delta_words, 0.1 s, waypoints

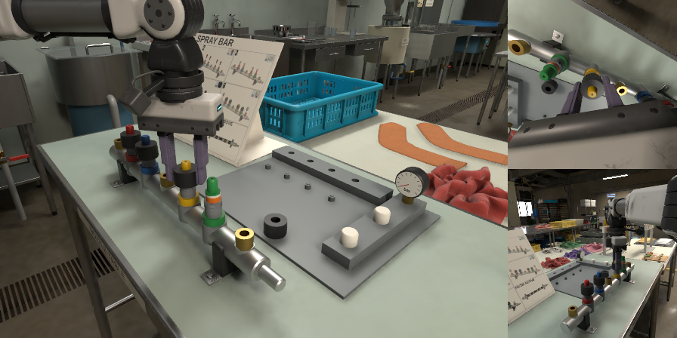R -101 237 459, 0 100 0, -98 0 21, 37. Base. Camera 351, 0 45 89, 100 -1 0

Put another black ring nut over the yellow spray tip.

R left 1 down 1 away 1 cw 32 close 13 B500500500
